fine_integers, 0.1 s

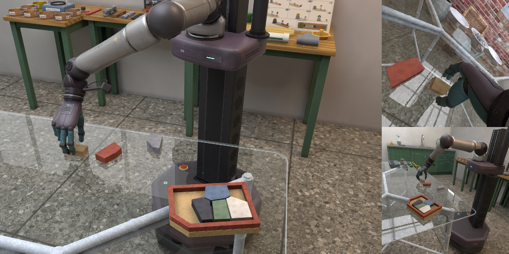R 581 -137 33, 0 0 -100, 92 40 0, 57, tips 15 10 125, 24 81 125, 7 81 126, -10 40 66, -21 39 60. Base. Camera 1150 682 659, -71 -48 -51, -57 82 2
58086,-13710,3320,-17151,-26281,-15,5653,1497,984,12458,2376,8135,12533,668,8139,12558,-971,4001,6585,-2109,3865,6003,0,0,0

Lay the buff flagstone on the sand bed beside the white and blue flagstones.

58071,-13690,2858,-17147,-26281,-17,4856,1497,1381,12458,2375,7642,12533,668,7595,12558,-975,3998,6571,-2085,3858,6009,1,-10,1
